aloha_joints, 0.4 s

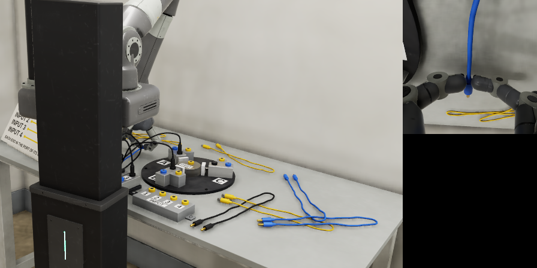R joints 3 53 26 133 54 -36 -115, 467 145 37, 32 3 -95, 1 100 3, 5, tips 0 -17 157, 30 117 163, 0 12 160, -30 108 170. Torso joints 880. Base. Camera -1023 -729 636, 88 38 -30, 41 -91 6
[0.054, 0.926, 0.447, 2.321, 0.949, -0.632, -2.004, 0.04, 0.000, -0.017, 0.157, 0.030, 0.117, 0.163, 0.000, 0.012, 0.160, -0.030, 0.108, 0.170, 0.880, 0.000, 0.000, 0.000]

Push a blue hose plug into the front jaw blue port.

[0.181, 0.617, 0.487, 2.370, 0.986, -0.246, -2.293, 0.00, 0.000, -0.002, 0.149, 0.030, 0.106, 0.171, 0.000, -0.012, 0.145, -0.030, 0.102, 0.173, 0.881, 0.000, 0.000, 0.000]
